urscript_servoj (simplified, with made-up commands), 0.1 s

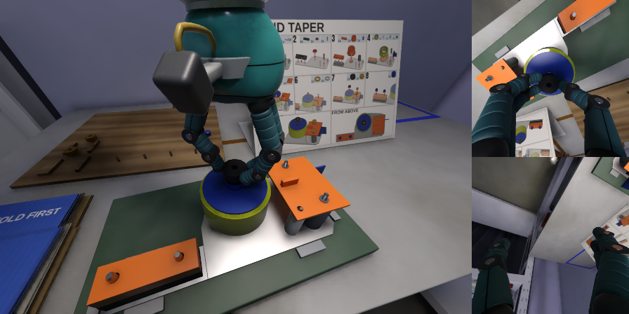R joints 96 86 -66 141 93 -91 8, 343 -250 275, 32 -12 -94, 35 94 0, 126, tips 0 -75 146, 12 74 147, -12 74 147. L joints 84 55 -79 130 -96 80 -167, 313 113 117, 1 -2 -100, -19 98 -2, 24, tips 0 20 145, 12 -20 146, -12 -22 147. Torso joints 488. Base. Head 28 40. Camera 183 40 255, 68 36 -64, 47 -88 0
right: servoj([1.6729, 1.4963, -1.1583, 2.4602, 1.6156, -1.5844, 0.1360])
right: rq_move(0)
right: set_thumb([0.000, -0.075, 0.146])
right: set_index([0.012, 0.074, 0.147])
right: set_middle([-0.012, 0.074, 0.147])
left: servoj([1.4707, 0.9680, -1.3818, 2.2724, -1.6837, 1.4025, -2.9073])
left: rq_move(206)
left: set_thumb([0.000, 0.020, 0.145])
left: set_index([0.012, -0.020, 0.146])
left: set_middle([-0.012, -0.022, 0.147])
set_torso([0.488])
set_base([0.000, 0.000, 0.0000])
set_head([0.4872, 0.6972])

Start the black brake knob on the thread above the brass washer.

right: servoj([1.6725, 1.4957, -1.1587, 2.4593, 1.6151, -1.5844, 0.1355])
left: servoj([1.4687, 0.9653, -1.3822, 2.2707, -1.6870, 1.4028, -2.8891])
left: rq_move(199)
left: set_thumb([0.000, 0.023, 0.146])
left: set_index([0.012, -0.022, 0.146])
left: set_middle([-0.012, -0.024, 0.147])
set_head([0.4872, 0.6956])
